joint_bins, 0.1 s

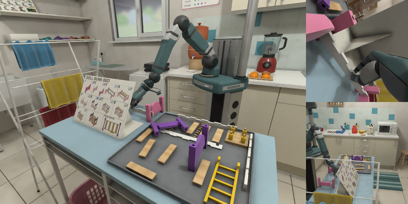R joints -1 39 115 -25 -37, 650 6 61, 32 -35 -88, 86 50 11, 0, tips 15 36 124, 17 54 126, 6 44 66. Torso joints 637. Base. Camera 850 930 462, -32 -87 -37, -93 36 -4

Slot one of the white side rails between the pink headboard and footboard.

128 128 128 128 128 4 128 126 128 128 130 128 128 128 128 128 128 128 128
